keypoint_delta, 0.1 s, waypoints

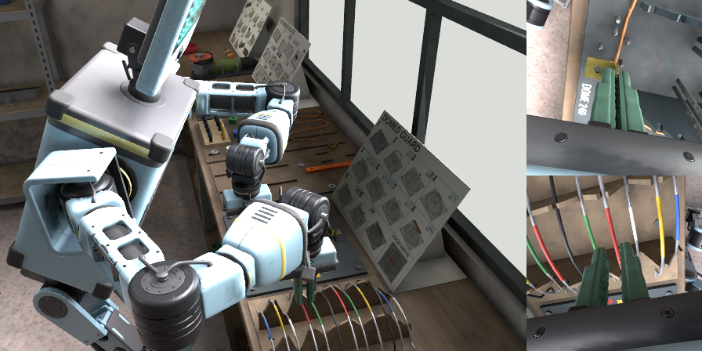R 53 744 758, 1 100 0, -97 1 -23, 13. L -67 803 1047, -1 100 0, 97 1 24, 2. Base. Camera 868, -2 52 85, 100 4 0

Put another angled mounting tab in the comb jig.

R500500500499500501499500501 L495515510496500499504500501 B500500500
